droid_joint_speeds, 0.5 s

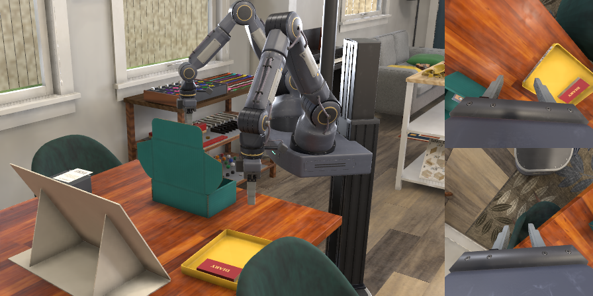R joints -23 37 -29 102 -4 44 -1, 459 -216 146, 0 0 -100, -6 100 0, 40. L joints 5 31 -47 102 13 42 -64, 354 468 125, 0 -1 -100, 19 98 -1, 66. Torso joints 509. Base. Camera 679 1842 734, -16 -94 -31, -99 17 0

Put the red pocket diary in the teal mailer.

[0.00, 0.00, 0.00, 0.00, 0.00, 0.00, 0.00, 0.63, 0.75, 0.50, 0.40, -1.20, 0.03, 0.55, -0.73, 0.40, 0.000, 0.000, 0.000, 0.000]
